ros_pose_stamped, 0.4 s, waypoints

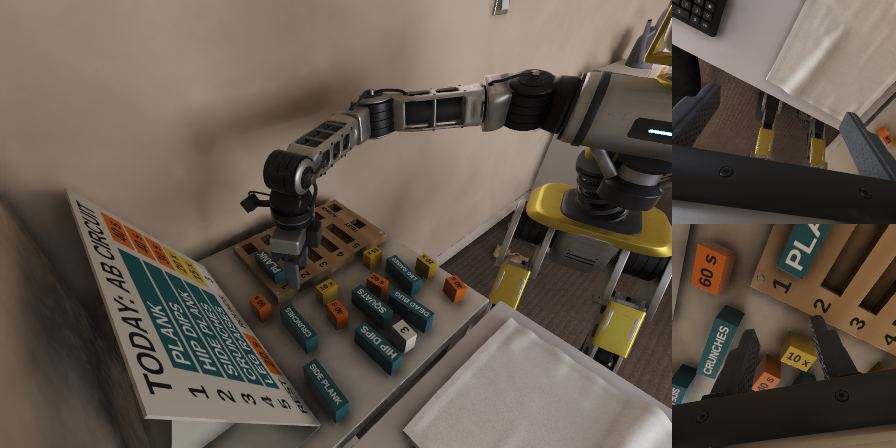R 469 -476 74, 0 -1 -100, -92 -38 0, 48. L 471 133 308, 0 0 -100, 0 -100 0, 110. Base. Camera 801 -174 521, -67 -44 -60, -55 84 0
right_pose: {position: {x: 0.4695, y: -0.4756, z: 0.0743}, orientation: {x: 0.832, y: -0.555, z: 0.001, w: 0.003}}
right_gripper: {position: 0.0479}
left_pose: {position: {x: 0.4715, y: 0.1329, z: 0.3078}, orientation: {x: -1.000, y: 0.000, z: 0.000, w: 0.000}}
left_gripper: {position: 0.1100}
base: {forward: 0.0000, left: 0.0000, turn_left: 0.000}

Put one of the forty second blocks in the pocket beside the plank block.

right_pose: {position: {x: 0.4774, y: -0.3951, z: 0.0667}, orientation: {x: 0.965, y: -0.264, z: 0.001, w: 0.001}}
left_pose: {position: {x: 0.4717, y: 0.1329, z: 0.3077}, orientation: {x: -1.000, y: 0.000, z: -0.001, w: 0.000}}
base: {forward: -0.0001, left: 0.0000, turn_left: 0.000}
